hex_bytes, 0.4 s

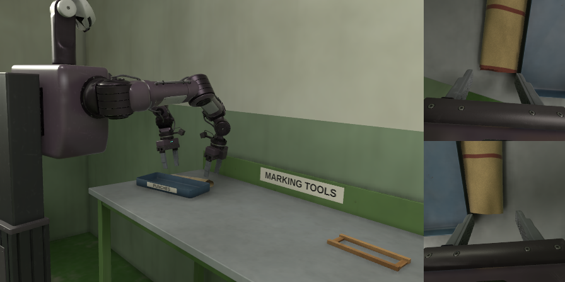R 11 380 1543, -17 98 11, 56 0 83, 70. L -179 380 1668, 17 98 -12, -56 0 -83, 70. Base. Camera 1326, 0 15 99, 100 -3 0

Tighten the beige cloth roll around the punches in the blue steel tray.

80D7FE8168067E67FF5DF8087FF81D7F67E07FF5D1800800800
